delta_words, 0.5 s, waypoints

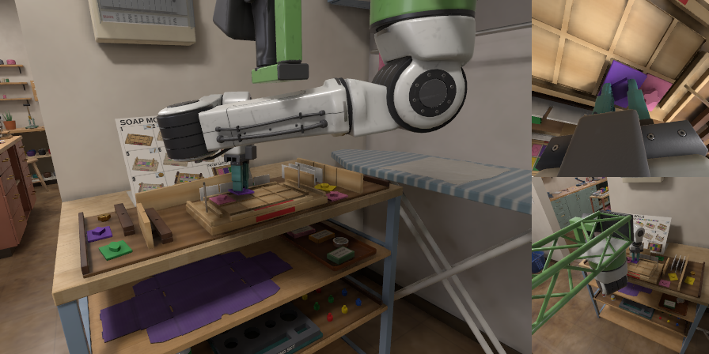R -84 251 846, -4 100 -9, -39 -10 -91, 23. Base. Camera 1162, -1 26 97, 100 5 0

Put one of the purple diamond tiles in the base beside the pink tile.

R down 6 close 23 B500500500
